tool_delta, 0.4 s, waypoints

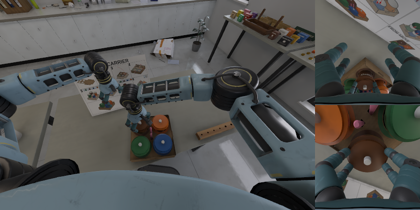R -92 520 235, 1 100 0, -65 0 -76, 65, tips 19 -41 131, 19 41 131, -19 40 131, -19 -40 131. L -235 478 364, 0 100 0, 63 0 77, 79, tips 19 48 131, 19 -47 131, -19 -48 131, -19 48 131. Base. Head 6 56. Camera 630, 0 83 55, 100 0 0

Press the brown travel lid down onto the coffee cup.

R500501501500500500507t500495500i500505500m500505500r500495500 L500500500500500500499t500500500i500499500m500499500r500500500 B500500500
